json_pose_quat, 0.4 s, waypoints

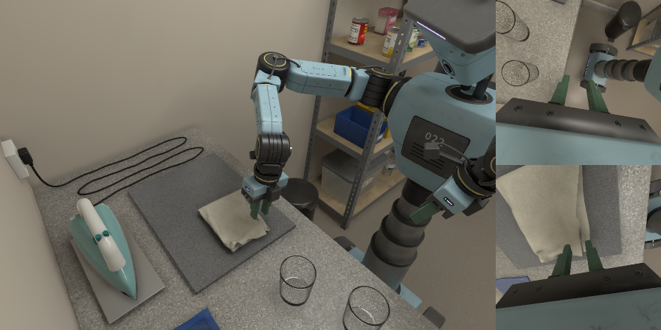R 494 -211 67, 13 -3 -99, -99 5 -13, 26. L 313 97 217, 1 -34 -94, -100 -4 0, 33. Camera 860 214 706, -47 -61 -64, -79 61 0
{"right": {"position": [0.494, -0.211, 0.067], "rotation": [0.038, -0.686, 0.725, -0.055], "gripper": 0.026}, "left": {"position": [0.313, 0.097, 0.217], "rotation": [0.122, 0.710, -0.682, 0.125], "gripper": 0.033}}

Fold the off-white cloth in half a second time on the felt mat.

{"right": {"position": [0.485, -0.215, 0.049], "rotation": [0.153, -0.611, 0.752, -0.192], "gripper": 0.027}}
